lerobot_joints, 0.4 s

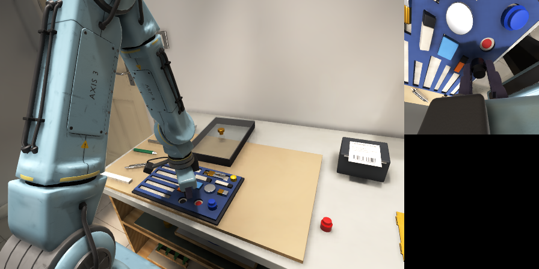R joints -8 27 -2 139 0 16 43, 390 38 62, 0 0 -100, -70 -72 0, 23. Torso joints 503. Base. Camera 16 -303 499, 72 50 -48, 51 -85 -12
{"j1.pos": -8.1, "j2.pos": 26.9, "j3.pos": -1.8, "j4.pos": 139.3, "j5.pos": -0.4, "j6.pos": 16.0, "j7.pos": 43.0, "grip.pos": 32, "t1.pos": 502.9, "forward.pos": 0.0, "left.pos": 0.0, "turn_left.pos": 0.0}

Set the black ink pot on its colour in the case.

{"j1.pos": -11.2, "j2.pos": 27.9, "j3.pos": -1.6, "j4.pos": 141.1, "j5.pos": 1.5, "j6.pos": 12.9, "j7.pos": 45.8, "grip.pos": 0, "t1.pos": 503.0, "forward.pos": 0.0, "left.pos": 0.0, "turn_left.pos": 0.0}
